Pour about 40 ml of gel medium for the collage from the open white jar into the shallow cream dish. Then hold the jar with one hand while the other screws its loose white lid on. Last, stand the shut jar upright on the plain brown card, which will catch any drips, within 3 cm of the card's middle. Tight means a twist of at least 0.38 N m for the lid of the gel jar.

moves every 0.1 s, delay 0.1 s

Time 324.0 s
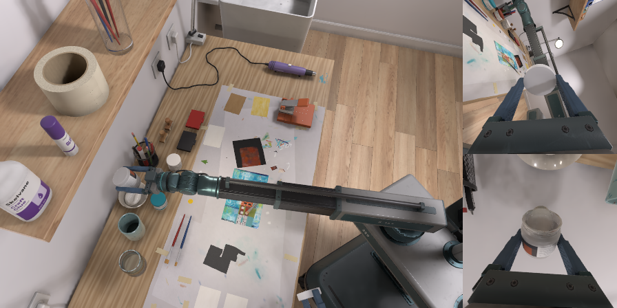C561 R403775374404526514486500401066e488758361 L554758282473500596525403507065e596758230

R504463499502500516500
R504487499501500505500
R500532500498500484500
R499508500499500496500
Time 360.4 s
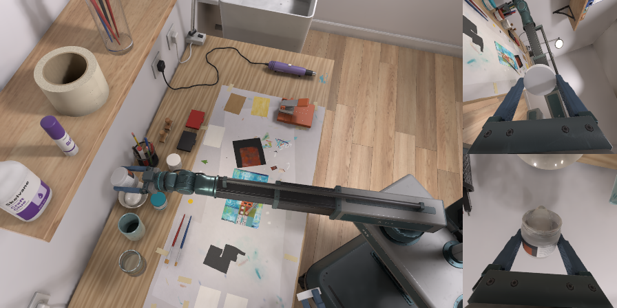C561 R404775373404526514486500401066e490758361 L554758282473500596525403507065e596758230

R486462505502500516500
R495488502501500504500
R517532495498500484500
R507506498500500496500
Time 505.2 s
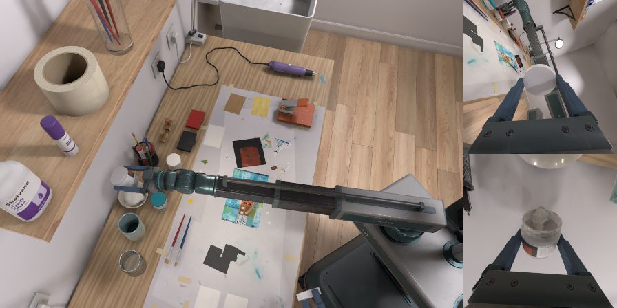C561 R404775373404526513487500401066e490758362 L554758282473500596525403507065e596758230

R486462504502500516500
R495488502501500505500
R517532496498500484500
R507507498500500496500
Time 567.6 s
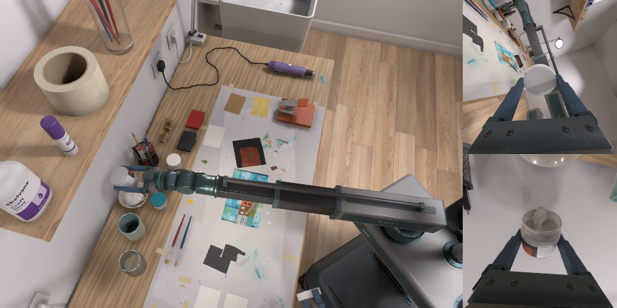C561 R402770374402518513487500401066e488758362 L554758282473500596525403507065e596758230

R507507498499500496500
R485460504502500517500
R488476504502500510500
R506516499499500491500
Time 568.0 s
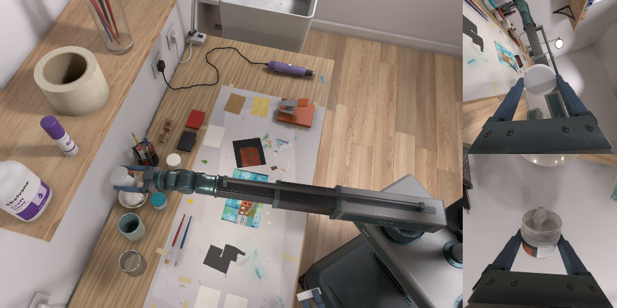C561 R401768374402515513487500401066e488758362 L554758282473500596525403507065e596758230

R512525497498500487500
R507511498
hold
hold
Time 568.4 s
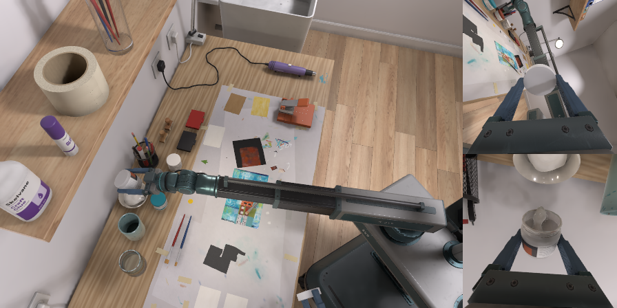C561 R404775374404526513487500401066e489758362 L554758282473500596525403507065e596758230

hold
hold
hold
hold
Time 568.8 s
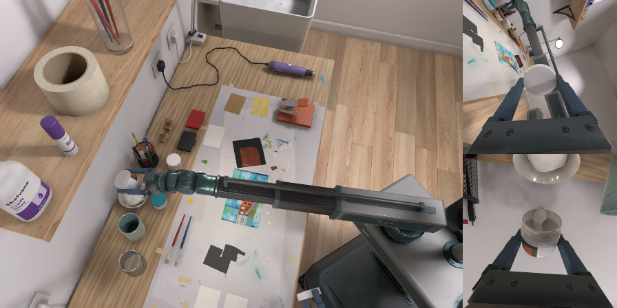C561 R403775374404526513487500401066e489758362 L554758282473500596525403507065e596758230

R493474502502500511500
R489460504503501518500
R504498499500500500500
R521539494497500481500
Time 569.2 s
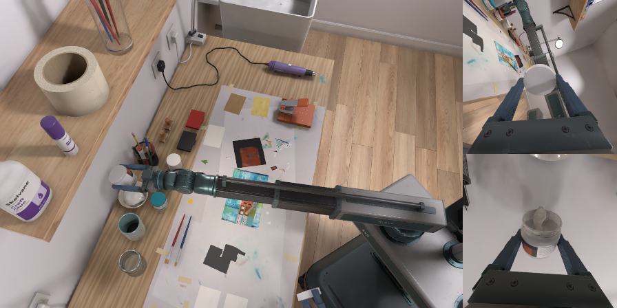C561 R401769374402517513486500401066e488758362 L554758282473500596525403507065e596758230

R508509498499500495500
R486463504502500516500
R495488501501500505500
R517532496498500484500
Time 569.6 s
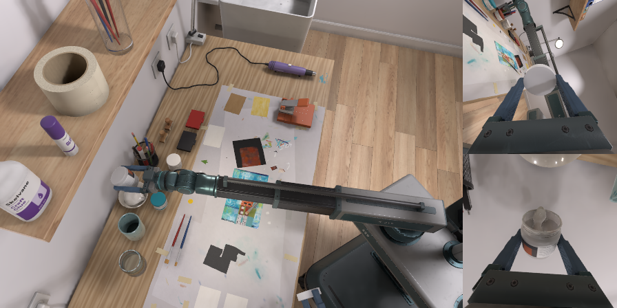C561 R402770374402517513487500401066e488758362 L554758282473500596525403507065e596758230

R507507498499500496500
R486462504502500516500
R495488502501500505500
R517532496498500484500
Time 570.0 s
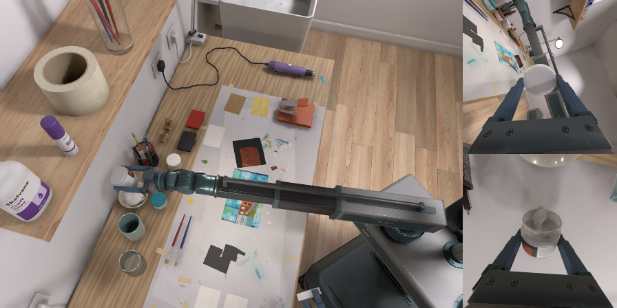C561 R402770374402517513487500401066e488758362 L554758282473500596525403507065e596758230

R507507498499500496500
R486462504502500516500
R495488502501500505500
R517532496498500484500
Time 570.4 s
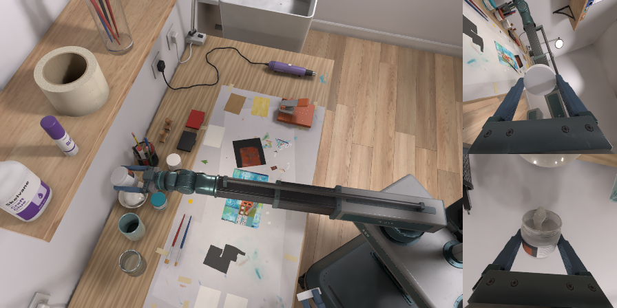C561 R402770374402518513487500401066e488758362 L554758282473500596525403507065e596758230

R507507498500500496500
R486462504502500517500
R495488501500500505500
R517532496498500484500
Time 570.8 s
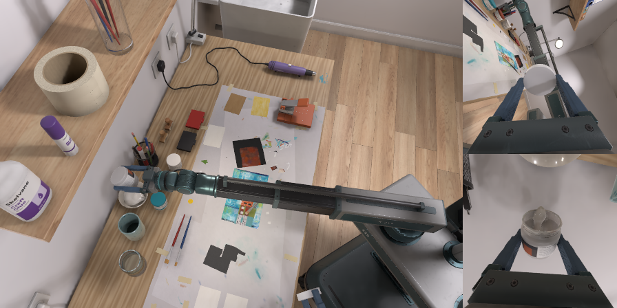C561 R402770374402517513487499401066e488758362 L554758282473500596525403507065e596758230

R507507498500500496500
R486462504502500516500
R495488502501500505500
R517532496498500484500
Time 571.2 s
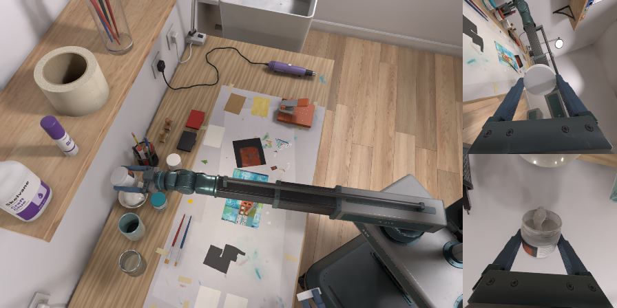C561 R402770374402518513487500401066e488758362 L554758282473500596525403507065e596758230

R507507498499500496500
R486462504502500517500
R495488502501500505500
R517532496498500484500
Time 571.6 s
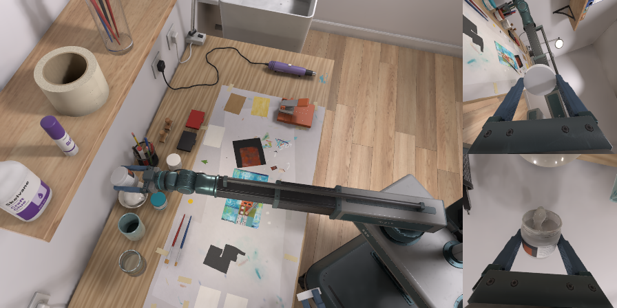C561 R402770374402517513487500401066e488758362 L554758282473500596525403507065e596758230

R507507498499500496500
R486462504502500516500
R495488502501500505500
R517532496498500484500
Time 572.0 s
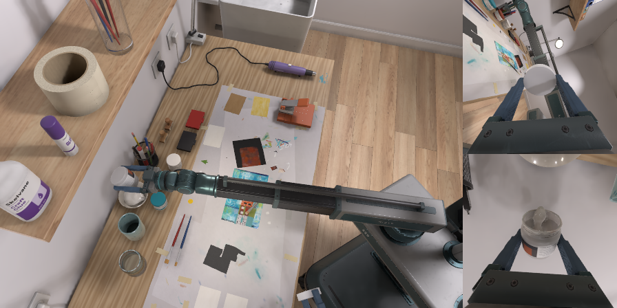C561 R402770374402517513487500401066e488758362 L554758282473500596525403507065e596758230

R508507498500500496500
R486462504502500516500
R495488502501500505500
R517532496498500484500
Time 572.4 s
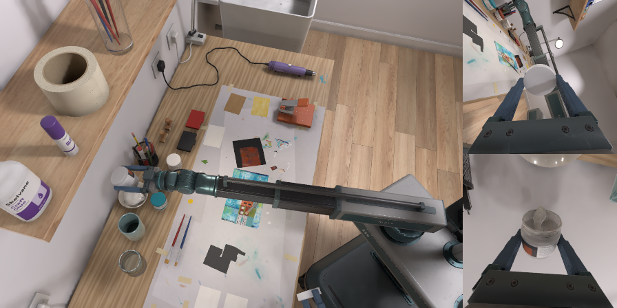C561 R402770374402517513487500401066e488758362 L554758282473500596525403507065e596758230

R507507498499500496500
R486462504502501516500
R495488502501500505500
R517532495498500484500
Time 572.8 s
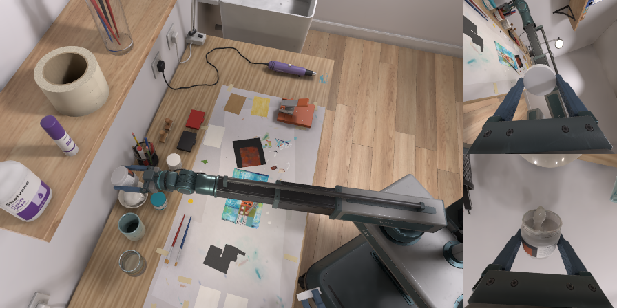C561 R402770374402517513486500401066e488758362 L554758282473500596525403507065e596758230

R507507498499500496500
R486462504502500516500
R495488502501500505500
R517532496498500484500
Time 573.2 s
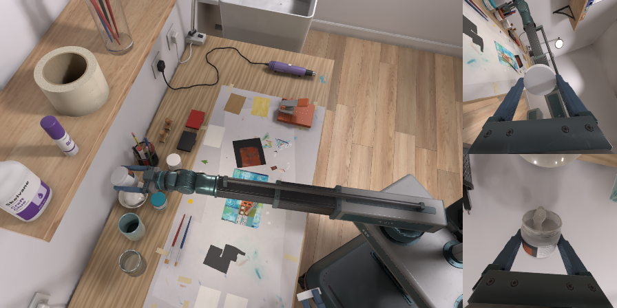C561 R402770374402518513487500401066e488758362 L554758282473500596525403507065e596758230

R507507498499500496500
R486462504502500516500
R495488501501500505500
R517532495498500484500
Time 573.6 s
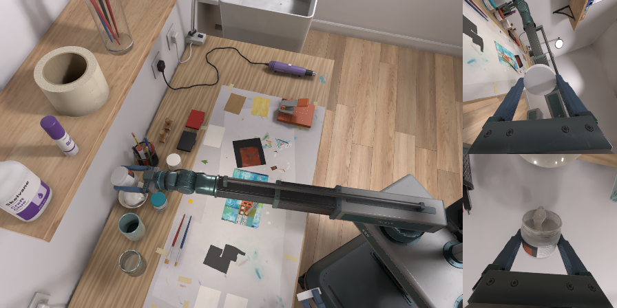C561 R402770374402518513487500401066e488758362 L554758282473500596525403507065e596758230

R507506498499500496500
R486462505502500517500
R495488502501500505500
R517532496498500484500
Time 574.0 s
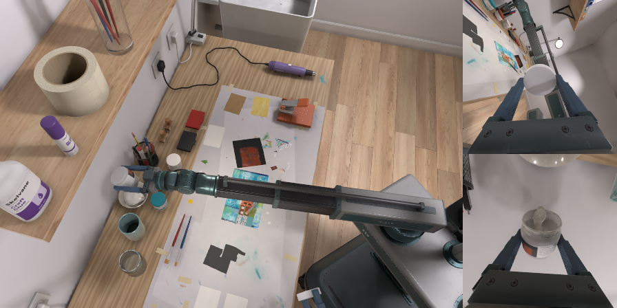C561 R402770374402517513487499401066e488758362 L554758282473500596525403507065e596758230

R507507498500500496500
R486462504502500516500
R495488501501500505500
R516532496498500484500
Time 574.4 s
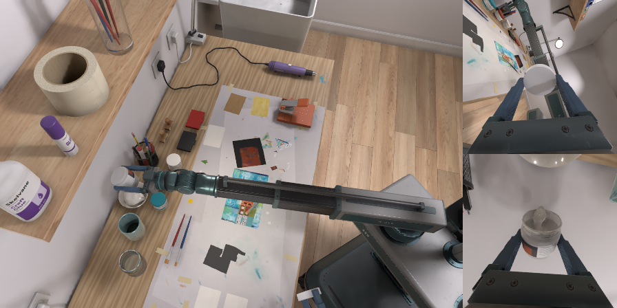C561 R402770374402517513487500401066e488758362 L554758282473500596525403507065e596758230

R507507498499500496500
R485460505502500517500
R488476504502500510500
R506517499499500491500
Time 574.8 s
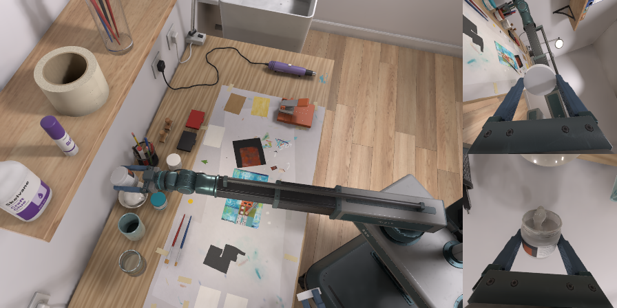C561 R401768374402515513487500401066e488758362 L554758282473500596525403507065e596758230

R512525497498500487500
R507511498
hold
hold
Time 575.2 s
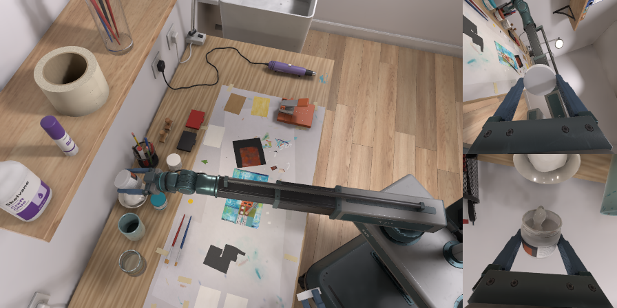C561 R404775374404526513487500401066e489758362 L554758282473500596525403507065e596758230

hold
hold
hold
R492474502502500511500
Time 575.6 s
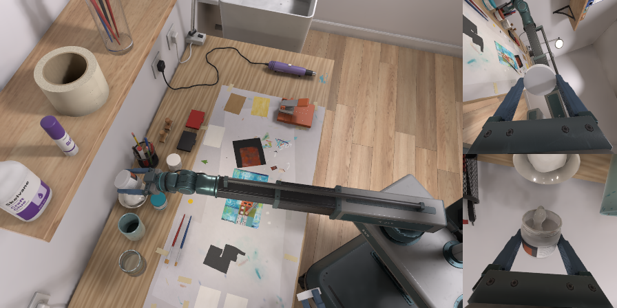C561 R403775374404526513487500401066e489758362 L554758282473500596525403507065e596758230

R488459504503500518500
R504498499500500500500
R522539494497500481500
R508509498499500495500
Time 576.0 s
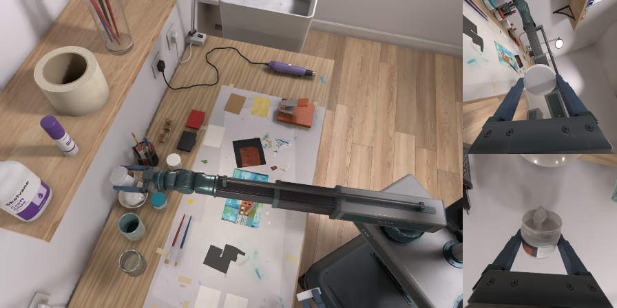C561 R404775373404526513487500401066e490758362 L554758282473500596525403507065e596758230

R486463505502501516500
R495488502501500505500
R517532495498500484500
R508507498499500496500
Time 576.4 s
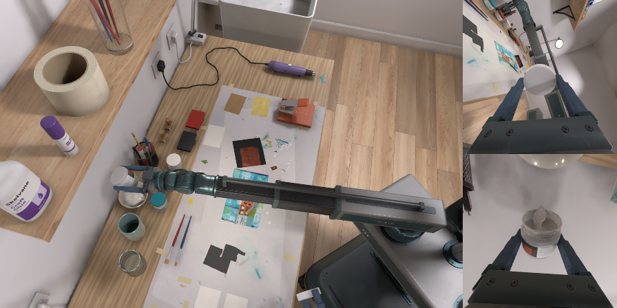C561 R404775373404526513487500401066e490758362 L554758282473500596525403507065e596758230

R486462504502500516500
R495488501501500505500
R517532495498500484500
R507507498499500496500
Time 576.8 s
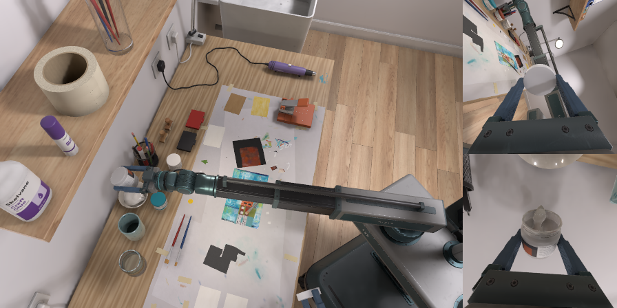C561 R404775373404526513486500401066e490758361 L554758282473500596525403507065e596758230

R486462505502500517500
R495488502501500505500
R517532495498500484500
R507507498500500496500
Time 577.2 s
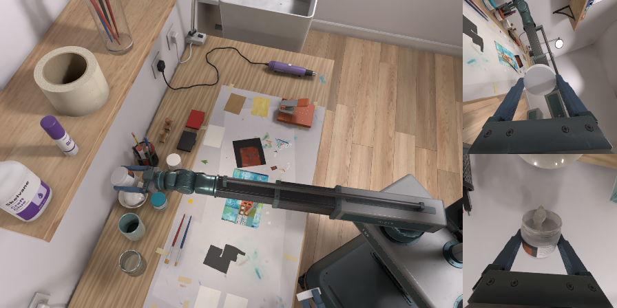C561 R404775373404526513486500401066e490758361 L554758282473500596525403507065e596758230

R486462504502500516500
R495488502500500505500
R517532496498500484500
R507507498500500496500
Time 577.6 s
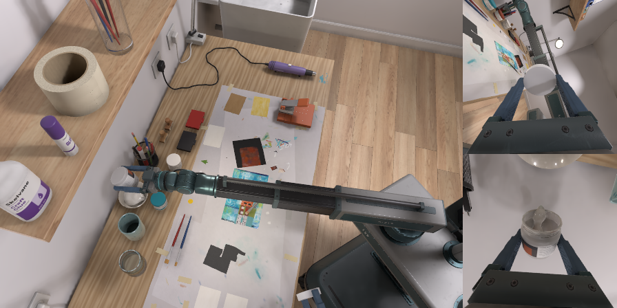C561 R404775373404526513487500401066e490758362 L554758282473500596525403507065e596758230

R486462504502500516500
R495488502500500505500
R517532496498500484500
R507507498500500496500
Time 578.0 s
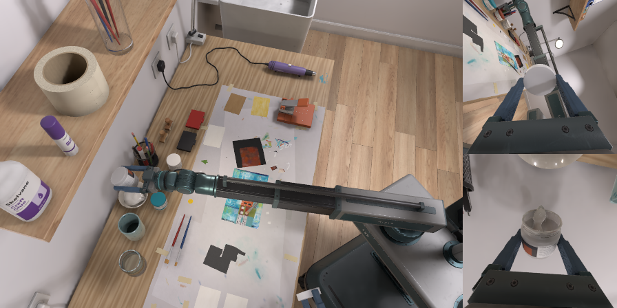C561 R404775373404526513487499401066e490758362 L554758282473500596525403507065e596758230

R486462504502500516500
R495488502501500505500
R517532496498500484500
R507506498499500496500
